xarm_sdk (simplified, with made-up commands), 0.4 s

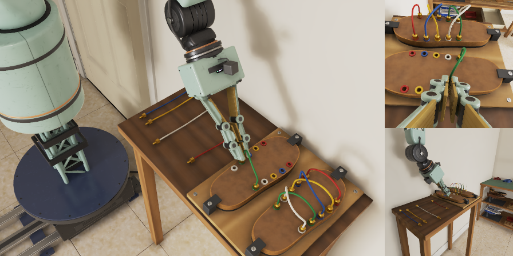R 253 -694 71, -7 -64 -77, -99 11 0, 2. Base. Camera -177 -1022 760, 42 50 -75, 76 -65 0
arm.set_servo_cartesian([252.5, -694.3, 71.1, -179.9, -40.0, -96.5])
arm.set_gripper_position(12)
base.move(0.0, 0.0, 0.0)

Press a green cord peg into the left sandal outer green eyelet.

arm.set_servo_cartesian([252.2, -694.6, 68.4, -179.9, -40.1, -96.5])
arm.set_gripper_position(43)
base.move(0.1, -0.1, 0.0)
